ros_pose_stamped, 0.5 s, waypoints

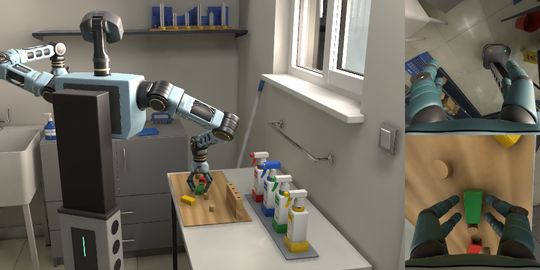R 362 -290 32, 0 0 -100, -14 99 0, 43, tips 18 -30 131, 19 30 131, -19 30 131, -19 -30 131. L 341 410 436, 0 0 -100, 0 -100 0, 112, tips 19 66 131, 19 -66 131, -19 -66 131, -19 66 131. Base. Camera -1424 -888 840, 91 30 -28, 31 -95 0
right_pose: {position: {x: 0.3616, y: -0.2903, z: 0.0322}, orientation: {x: -0.069, y: 0.998, z: 0.001, w: 0.000}}
right_gripper: {position: 0.0435}
right_thumb: {thumb_x: 0.0184, thumb_y: -0.0298, thumb_z: 0.1312}
right_index: {index_x: 0.0186, index_y: 0.0298, index_z: 0.1313}
right_middle: {middle_x: -0.0186, middle_y: 0.0300, middle_z: 0.1308}
right_ring: {ring_x: -0.0186, ring_y: -0.0295, ring_z: 0.1307}
left_pose: {position: {x: 0.3413, y: 0.4103, z: 0.4357}, orientation: {x: 1.000, y: 0.000, z: -0.001, w: 0.000}}
left_gripper: {position: 0.1117}
left_thumb: {thumb_x: 0.0186, thumb_y: 0.0661, thumb_z: 0.1310}
left_index: {index_x: 0.0186, index_y: -0.0661, index_z: 0.1310}
left_middle: {middle_x: -0.0186, middle_y: -0.0661, middle_z: 0.1310}
left_ring: {ring_x: -0.0186, ring_y: 0.0661, ring_z: 0.1310}
base: {forward: 0.0000, left: 0.0000, turn_left: 0.000}

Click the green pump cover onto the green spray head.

right_pose: {position: {x: 0.3622, y: -0.2902, z: 0.0314}, orientation: {x: -0.069, y: 0.998, z: 0.001, w: 0.000}}
right_gripper: {position: 0.0250}
right_thumb: {thumb_x: 0.0184, thumb_y: -0.0198, thumb_z: 0.1312}
right_index: {index_x: 0.0186, index_y: 0.0203, index_z: 0.1313}
right_middle: {middle_x: -0.0186, middle_y: 0.0218, middle_z: 0.1308}
right_ring: {ring_x: -0.0186, ring_y: -0.0220, ring_z: 0.1308}
